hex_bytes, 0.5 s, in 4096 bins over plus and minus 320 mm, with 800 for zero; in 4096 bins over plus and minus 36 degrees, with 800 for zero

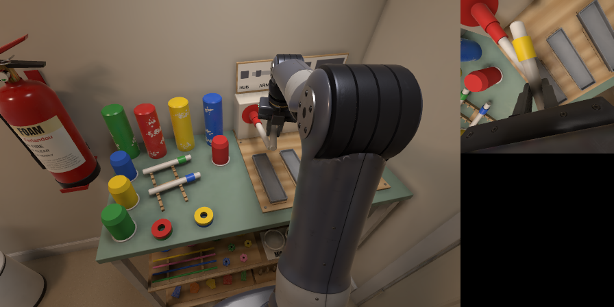R 138 449 563, 0 99 17, 99 2 -14, 20. Base. Head -12 44. Camera 637, 0 70 72, 100 0 0

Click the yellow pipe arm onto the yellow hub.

8F19F8915878820455FFF800800800800800
